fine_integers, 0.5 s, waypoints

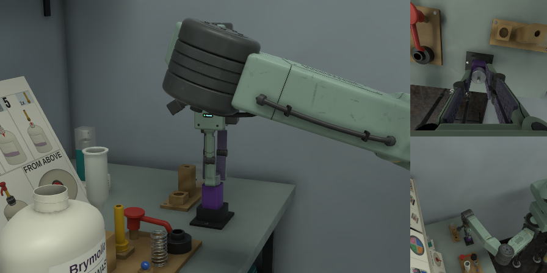R 654 -151 95, 0 0 -100, 19 -98 0, 27. Base. Camera 261 782 425, 39 -89 -25, -92 -40 0
65371,-15056,9526,31256,3010,35,2678,0,0,0

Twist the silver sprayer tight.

65400,-15069,9589,28298,-13587,64,2194,-17,-76,-7
